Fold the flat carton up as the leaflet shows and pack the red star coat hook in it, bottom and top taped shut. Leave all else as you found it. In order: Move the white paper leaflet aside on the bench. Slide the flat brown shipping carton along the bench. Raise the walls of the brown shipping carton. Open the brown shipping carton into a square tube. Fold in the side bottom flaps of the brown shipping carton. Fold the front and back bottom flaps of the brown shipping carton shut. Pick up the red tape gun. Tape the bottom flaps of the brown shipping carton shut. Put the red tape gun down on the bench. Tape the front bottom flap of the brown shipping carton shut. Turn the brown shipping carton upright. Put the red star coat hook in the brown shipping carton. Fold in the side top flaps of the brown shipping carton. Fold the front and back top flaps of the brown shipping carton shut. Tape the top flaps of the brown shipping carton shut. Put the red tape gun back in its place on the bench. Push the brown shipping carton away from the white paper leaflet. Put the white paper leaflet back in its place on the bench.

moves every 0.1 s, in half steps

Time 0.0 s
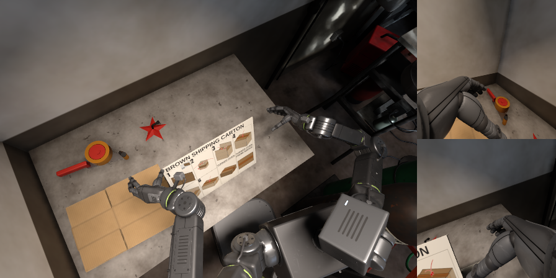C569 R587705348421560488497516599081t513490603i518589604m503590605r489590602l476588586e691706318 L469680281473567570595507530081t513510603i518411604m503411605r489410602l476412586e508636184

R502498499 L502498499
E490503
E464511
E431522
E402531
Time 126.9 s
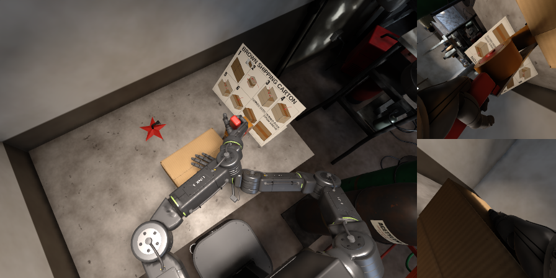C569 R521729296462591519418458540024t544588562i522620581m504628585r485622581l467605570e632703278 L537676335461517591410471467000t505479605i515469577m505474570r493479567l485477566e481658235

Lt496497499i499503497
Rt499500502m496488512 Li499503496
hold
Rt499500502r501498503 L498498496494502506500
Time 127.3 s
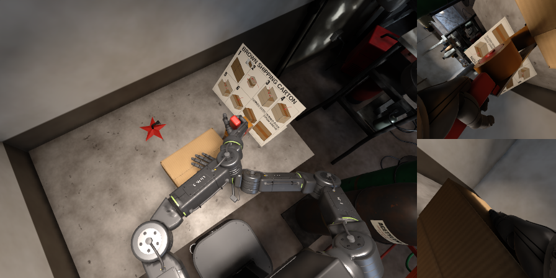C569 R521729296462591519418458539024t544588562i522620581m504629586r485622582l467605570e632703278 L537676334461517590410471467000t505479604i515469577m505474570r493479567l485477566e481658235

Rt498499501m496489511 L495498497492504509500
Rt499499501r500498502 L493496496488504511500
Rt500499501r500497503
Rt498500502m496489510 L491494492494502506500
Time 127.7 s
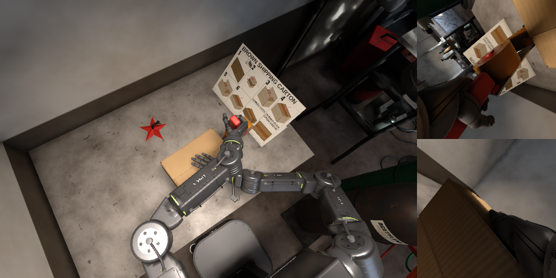C569 R521729296462591519418458540024t543588562i523620581m504629586r485622582l467605570e632703278 L536675335461518590411468468000t506480605i516469577m505474570r493479567l485477566e481655235

Rm496490510r500498502 L482486484501502498500
Rr500497503 L472476478504502493500
Rt500499501m496489510 L468470476506504490500
L468468476505504489500
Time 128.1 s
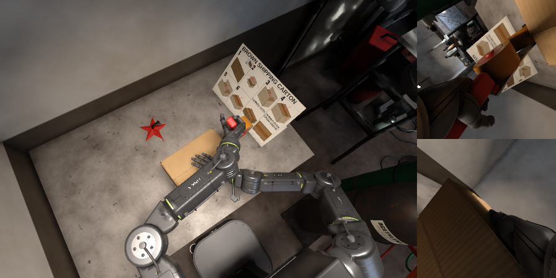C569 R521729296462591519418458540024t543589562i523621581m504629586r485622581l467605570e632703278 L533672332462516591409474467000t506480605i516469578m505473570r493479567l485477566e477657232

Rt501498501 L468470476505502492500
Rt500499501 L466472474505502492500
Rt499499502i500495506m495489510 L464478471505502492500
R501506498 L457484466506502490500
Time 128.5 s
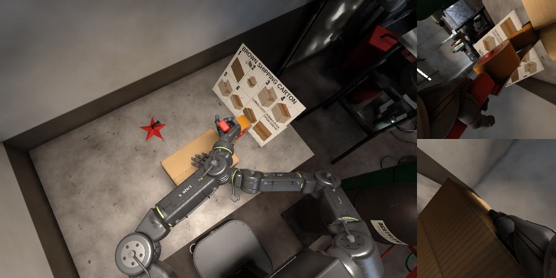C569 R521729296462591519418458540024t543588562i523621581m504629585r485622582l467605570e632703278 L529667329464514592407485466000t506480605i516469578m505474570r493479567l485477566e472660227

R501480498 L447496460508504486500
R501456498t498500501i500496505 L442502457509504485500
R501446498t500501500i499496504m496490509 L443506455507504488500
R509448485t503500499i500501499m499492506r500501498 L446506457505502492500
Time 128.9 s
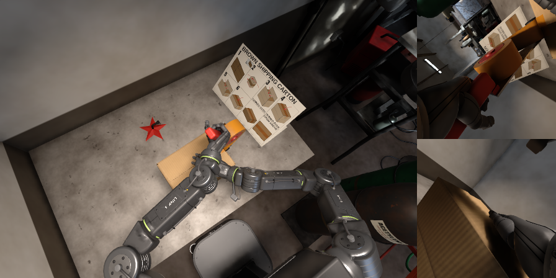C569 R521724296464592518418460541018t542588564i523616586m499619594r486619584l467605570e631701280 L520667323466512593406496467000t504480604i515470577m505474570r493479567l484477566e465667218

R532462456t504500499i500504495m503506495r500502498 L451506458506500494500
R554476428497500493500t503499499i500504496m504509492 L453504459506500494500t499496500i499501498
R573490413493498484500i500503497m504510491r500502499 L453504459504500493500t501496500l503501496
R571506419489496479500t501500500m502506494e537482497 L450504459505500492500t502496500i500499499
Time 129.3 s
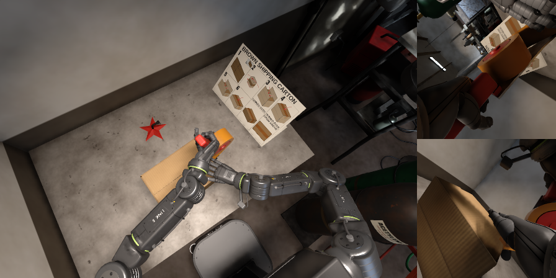C569 R527719289467593517417463541022t545588563i523620582m502625590r485621582l467605570e636700279 L513668317467509594406500467000t502480604i514471575m505473570r493479567l484477567e459670209

R548530445490496482500i500501498 L444508458506500490500i500499499m500500496
R524550473 L439510455507500488500i500499499
R508562491 L432510451507500488500
R502556497i500501499 L427512443508500486500
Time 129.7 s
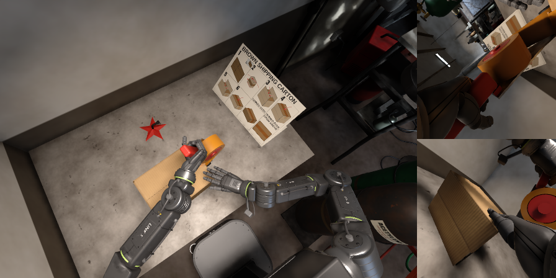C569 R535726280475596512413472541025t547587563i522620583m504629585r485622582l467605570e640700278 L502670309468508594406507467000t503479604i514470574m505473570r493479567l484477567e455674198

R502538497i500500499 L420514439510500487500
Ri500496504m500497504 L415516436511500486500
Ri500495505m500493508r500497503 L407518433511500486500
Ri500496505m500492510r500497503 L402522430508500486500t497497500
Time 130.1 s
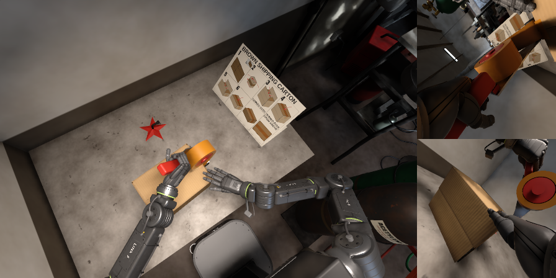C569 R535729280472595513414469541030t547587563i522625575m504635577r485624580l467605570e642701276 L489672299468504595407518468000t507479605i515468576m505473570r493479567l485478566e453681182

Ri500495506m500491512r500497503 L402526427507500488500t495497499i499502497
Ri499495507m498490512r500498501 L403524428509500489500t494497499l502500498
Ri499494508m498489513r501497503 L405528429508500491500
Ri499494508m498490512r501498502 L408530436508500491500
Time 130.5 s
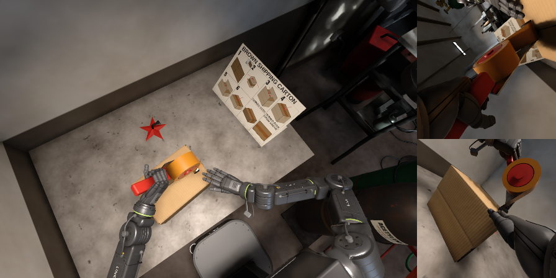C569 R535729280472595513414469541030t546587563i523625575m505634579r484623580l467605570e642701276 L472675286468501595410530470000t507480605i516468576m505473570r493479567l484478566e454685165

Ri499493509m498488514r501499501 L411528438507500493500
Rm498487515r501499501 L418528442507500493500
Ri499492510m498486515r501499502 L427526447506498494500
Ri499492510m498486516 L438524457508498495500
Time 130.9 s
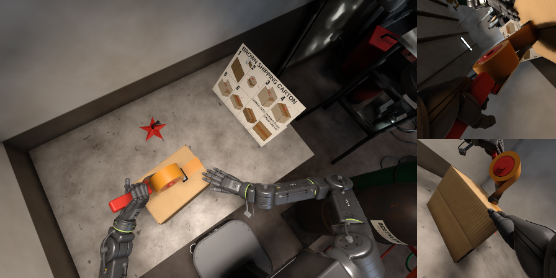C569 R535729280472595513414469540029t546587563i523624576m504633580r484622580l467605570e642701276 L459679276469498595412540472000t507480605i516468576m505473570r493479567l484478566e456685155

Ri499491511m498485516 L450522467510500492500
Ri499490511m498484516r502497504 L461518476515500488500
Ri499489512 L473516483515500483500
L482510491517500484500
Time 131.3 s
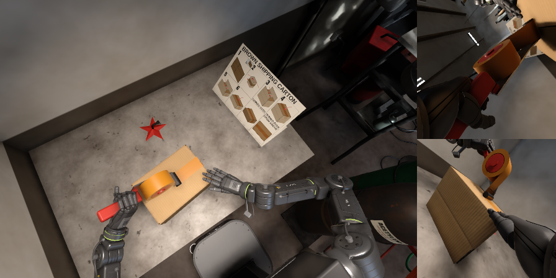C569 R534728280471595514414468540028t546587563i523623578m504632582r485621583l467605570e642701276 L451681271469493595416550476000t506480605i515468576m505473570r493479567l484477566e459689152

Ri499488512m498485515r502499502 L492502497514502485500
Ri499488512 L497498501511502490500
Ri499487513m498485515 L501498503506500494500t498496499l502500497
Rm498484516r502499501 L502498501
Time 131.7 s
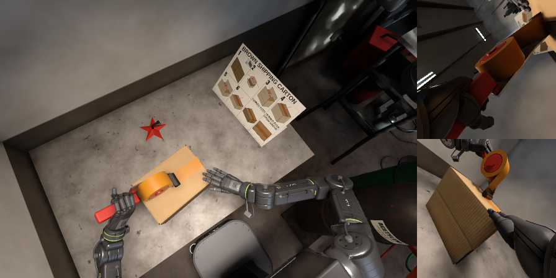C569 R534728280471595514414468540027t546587563i523622579m504631582r485621583l467605570e642701276 L450682271469488594420557481000t504480605i515469575m505473570r493479567l484477566e461692153

Ri499487513 Lt499495500
Ri499486513m497483517r502499500 L502498501500500500500t499496500i499500498l502500496
Rm497482517
Ri499486513
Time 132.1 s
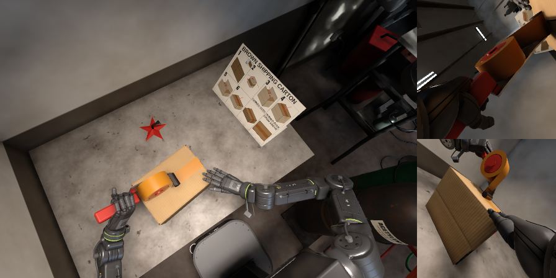C569 R534728280470594514414467540027t546587563i523622580m504631583r485620583l467605570e642701276 L450682271469488594420557481000t504481605i515469574m505473570r493479567l484476566e461693153

R504518500m497483516
R504498500
R503474499i499486513 L503498502
R477468481495500490500r499501499
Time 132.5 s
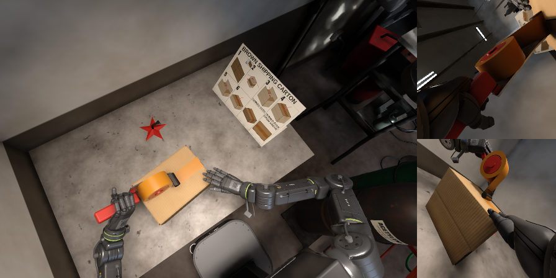C569 R534726280471595513414468540022t546587563i522617585m504627588r487620583l467605570e641700277 L450682271469488594420557481000t504481605i514468574m505473570r493479567l484476566e461693153

R444476454496498491500i499489509m498483513r499502499
R417488429497494493500i500495504m499487509
R402496416i501498501m501491506e369550487
R397498412498492496500i501503498m502494504r499500499
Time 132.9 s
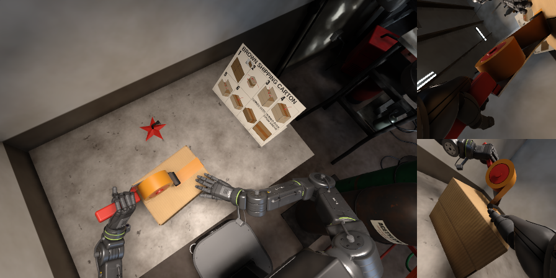C569 R523723271474596512413471539013t546587563i521608593m498617597r486622582l467605570e626707277 L450681271469488594420557481000t504481605i514468574m505473570r493479567l484476566e461693153

R397500415499492497500i501505496m503496502r499500500
R422510435i501509493m504497501
R456526461i501509491m505500500r500499500
R486542484i500505494m505501500r500500499
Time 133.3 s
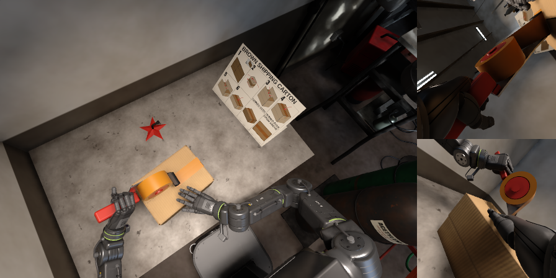C569 R509724260474596512412471537019t547587563i523617585m499619594r485621583l467605570e609712272 L449682271469488594420557481000t504481605i514468574m505473570r493479567l484476566e461693153

R500552493i500503496m506500500
R507546500m508498502r500499500 L508498503
R508536505m509496505r500502498 L509500508
R520528517i500497503m510495506 L520500517
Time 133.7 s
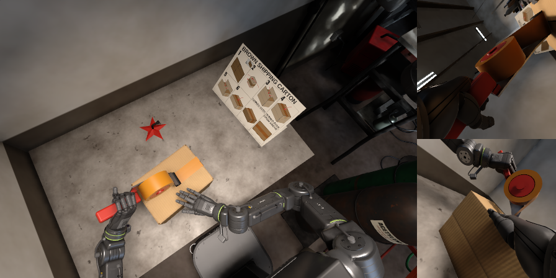C569 R510728260470595513413468536027t546587563i523622579m500631582r486623580l467605570e612713270 L451681271469488594420557481000t504481605i514468574m505473570r493479567l484476566e461693154

R536522529i500497503m509494507r500497503 L533500530
R554520545i498496504m508493508r498497503e555474532 L552498542
R570518558i496496504m504492509l500499501 L568498554
R579518566i496496504m499491510r497496503 L578498560
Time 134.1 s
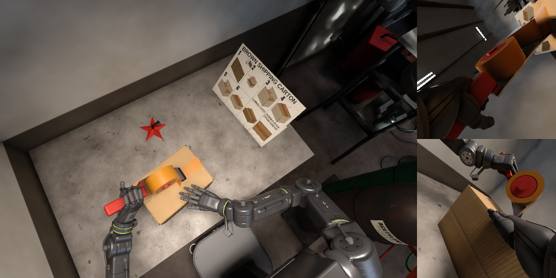C569 R515729265470595513412468534029t546587563i526624577m512633580r487625577l467605570e621710274 L457682277469488594420557481000t504481605i514468574m505473570r493479567l484476566e463697158

R583516568i495495505m496491511l499499501 L579496563
R579516563i495495505m494490512r497496504 L573498557
R570516558i494494505m493490512r497495506l499498501 L564498552
R556516546m493487516 L551498539
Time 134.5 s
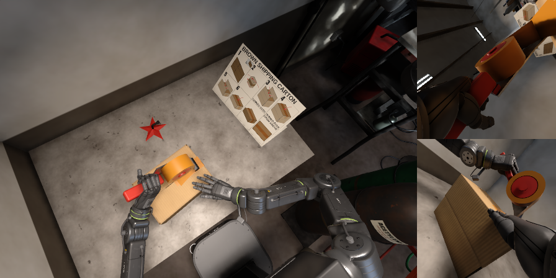C569 R527728275470595513412468534030t546587563i525625575m512634578r485625577l466604570e635703277 L469682287469488594420557481000t504481605i514468574m505473570r493479567l484476566e467703167

R543518536i494493506m492485518r498494507l500498502 L538498530
R528516522i496493507m492486515r499494507 L524498518
Ri497494507m495484517l501498502
Rm494484517r499494508l501498502
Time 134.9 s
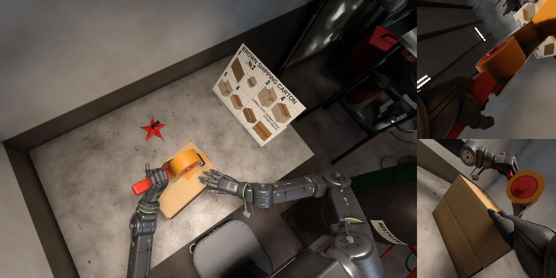C569 R532728279470595513412468534028t546587563i521623577m510632581r484624578l466603571e640700278 L474681291469488594420557481000t504481605i514468574m505473570r493479567l484476566e469705171

Ri498494507m493483517l501498503
Ri498494508m492482518l501497503
Ri499494508m491482518r500493509l501498503
Rm490481518r500492509l501499502
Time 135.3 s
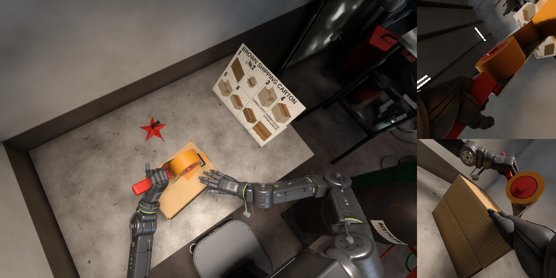C569 R532728279470595513412467533027t546587563i521623578m510632582r484624579l466602572e640700278 L474681290469488594420557481000t504481605i514468574m505473570r493479567l484476566e469705171

Ri499493508m490480518l501498502
Ri499492509m489480518l500499501 L504498505
Rm489480517l500499501
Ri500493507m488479517r500492508
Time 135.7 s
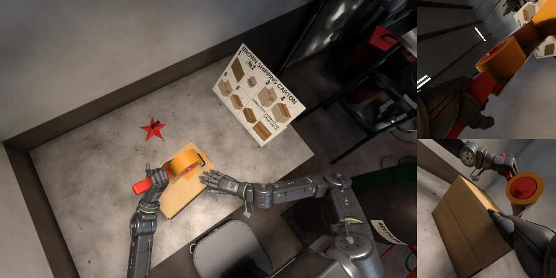C569 R532728279470594513412467533026t546587563i521622580m507630584r484623581l466602573e641700278 L474681291469488594420557481000t504481605i514468574m505473570r493479567l484476566e469705171

Ri500493507m488479517r501492508l501500500 L505500503
Ri500493508m488479517
Ri500494507m488479517r501491509
Ri501494507l500501499
Ri501492508
Ri501492509m490478518r502491509l499501499 Le511510502
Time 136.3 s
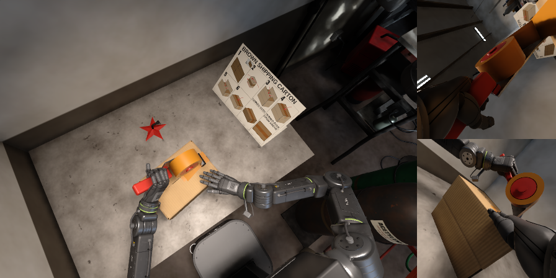C569 R532728279469594513412467533026t546587563i522621580m503630584r484622581l467603572e641700278 L474682291469488594420557481000t504481605i514468574m505473570r493479567l484476566e469705171

Le523520505
Ri501492509m491478518 Le534530507
Ri501492508m491477518 L503498502500500500500e540532508
Ri501493507m492477518 Le541532509
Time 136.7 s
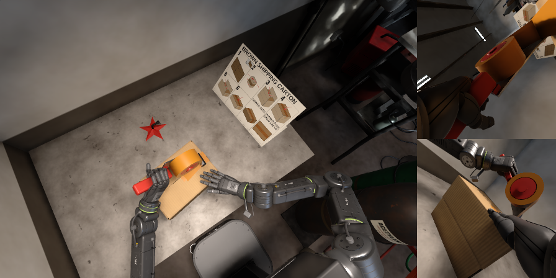C569 R532728279469594513412466533026t546587563i522621581m502630584r485622581l466603571e641700278 L474681291469488594420557481000t504481605i514468574m505473570r493479567l484476566e474709172

Rr501491509 Le542532512
Ri501492509 Le544530513
Ri501491509m493477519 L501500503
Ri501492509m493476519
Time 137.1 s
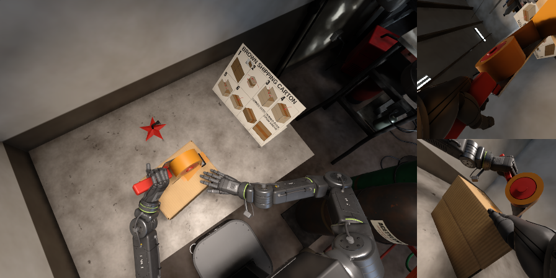C569 R532728279469594514412466533026t546587563i523621581m502629585r485622582l466603571e641700278 L474681291469488594420557481000t504481605i514468574m505473570r493479567l484476566e481714174

Ri500490510
Ri500491509m493477518
Ri500489510
Ri500490509
R507522504i501491508m494477518
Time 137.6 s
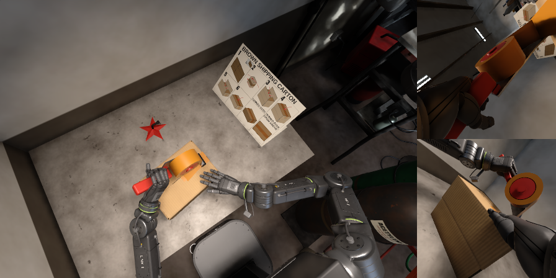C569 R532728279469594514412466533025t546587563i522620582m502629585r485621582l466603571e641700278 L474681291469488594420557481000t504481605i514468574m505473570r493479567l484476566e481715174

R507500504i501492507 L505498496499494502500
R503474502491504488500 L507496488499488502500
R478468479i500492507m494477517 L509496482497484501500
R446476450494500491500i500494505m495479515r500495505e410528512 L509494478497484501500
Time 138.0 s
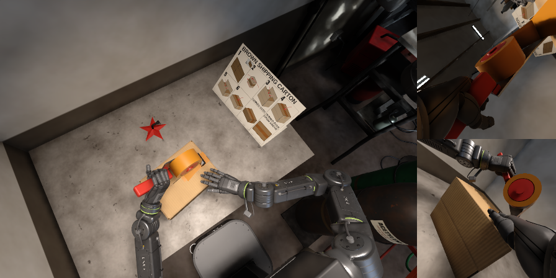C569 R531724279471595512411469535017t546587563i523613588m500621594r486614589l466603571e639699279 L475681289464488593421557477000t504481605i514468574m505473570r493479567l484476566e482716172

R418488423i499503498m497485509r499504496e381546499 L501492472498486503500
R407496414496496495500i499506495m500487507r500506494 L487490468497492505500
R426512433i499506494m504494504r501507493 L473488467496496507500
R457530459i500505495m506498502r501504495 L467490466494498506500
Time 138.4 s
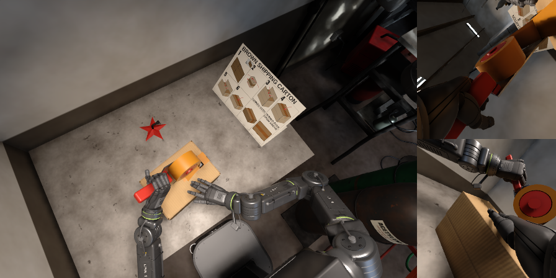C569 R518722267473596511411471535016t546587563i522617585m493613598r484619585l466603571e621707278 L473680285459489591421554471000t504481605i514468574m505473570r493479567l484476566e481715167

R484548483m508501501 L466490467492498509500
R498556492m509495505r501501499 L469492471488500511500
R500548496m511493507r501501500 L471492475483498516500
R499534497497498493500m510491509 L473496479478498520500
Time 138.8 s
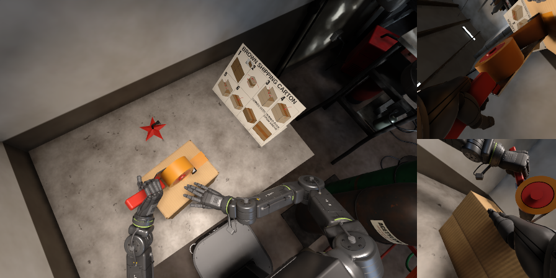C569 R517728265470595512412468534026t546587563i522622579m494630583r484623580l466603571e621709275 L468678280459491591418548468000t504481605i515468574m505473570r493479567l484476566e474709161

Rm511488512r501498502 L475500480478496520500
Rm512487514r502497504 L474504481481496516500
Rm513487514 L475504480487498513500t497496499
Ri500496505m513487514 L470504477t495496499m500500496l502500497
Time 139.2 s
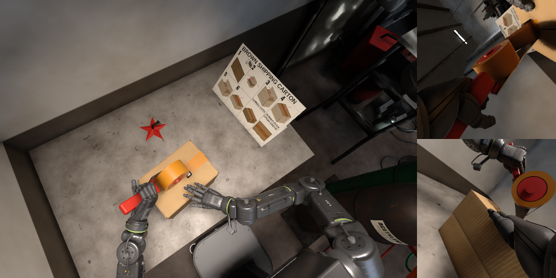C569 R517728266469594512412467534028t546587563i523624577m498632581r485625578l466604571e621710274 L464678277458497591416539462000t507481605i515467575m505473570r493479567l484477566e466700155

R498518496m512486515r501495506 L461506469
Ri500495506m510485515 L450508459497500505500
Ri499495506m511484516r501494506 L441510451
Ri499494507m511483516r501494506 L435510446498500503500
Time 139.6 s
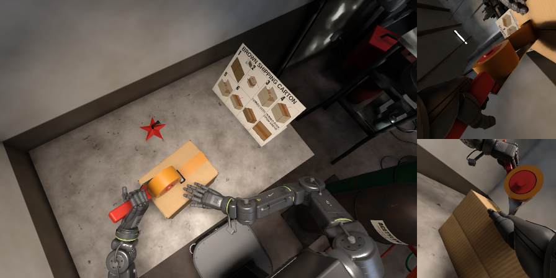C569 R516728266469594512412467535028t546587563i523623578m501632582r485624579l466604571e621710274 L457678270458497591416539462000t506481605i515467575m505473570r493479567l484477566e467699150

Ri499494507m511482517 L431510441
Ri499494507m510482517r501495505 L428512439500500504500
Ri499493508m510481517r501495506 L429512440e513496468
Ri499493508m510480517 L432512443500500504500e511498474
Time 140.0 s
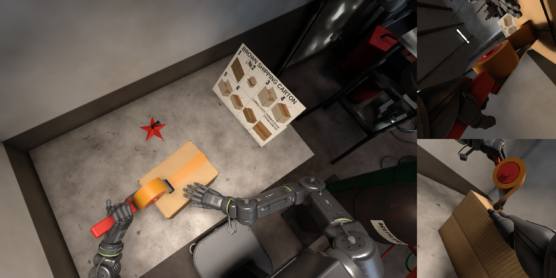C569 R516728265469594512412467535027t546587563i523622579m503631583r485623579l466604571e621710274 L446679260458497591417541463000t506481605i515467576m505473570r493479567l484477566e469699144

Ri499492508m510480518 L436510448
Ri499492509m509479518r501494507 L443510455500498504500
L450512462504498500500
Ri498492508r500494507 L461516469510500495500
